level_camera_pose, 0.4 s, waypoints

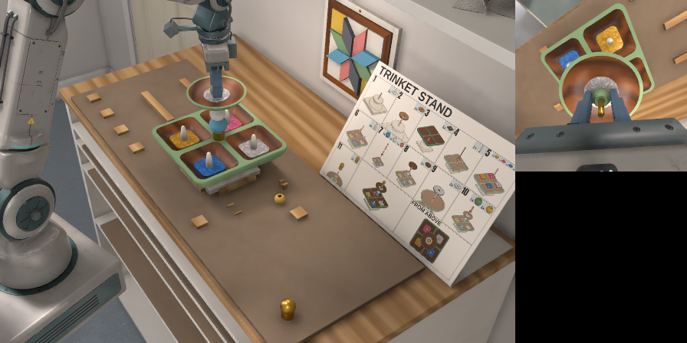R -90 751 1164, -1 100 0, -16 0 99, 28. Base. Camera 995, 0 65 76, 100 0 0
R477688541499600500484500599028 B500500500

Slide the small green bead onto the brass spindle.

R477687541499600500484500599041
